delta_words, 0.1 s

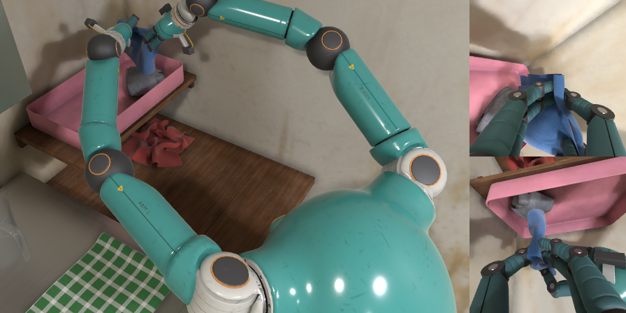R -209 625 1093, -61 69 38, -59 -7 -81, 0, tips 0 -24 144, 12 -6 143, -12 -6 144. L -277 621 1143, 2 33 95, 61 -75 25, 2, tips 0 24 144, 12 5 144, -12 5 144. Base. Camera 1848, 1 68 73, 100 -2 0

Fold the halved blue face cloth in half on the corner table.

R up 1 near 2 tipaway 0 close 1t500509497i500496498m500495497 L left 1 up 1 near 2 tipaway 0 close 2t500489496i500506497m500506497 B525478539
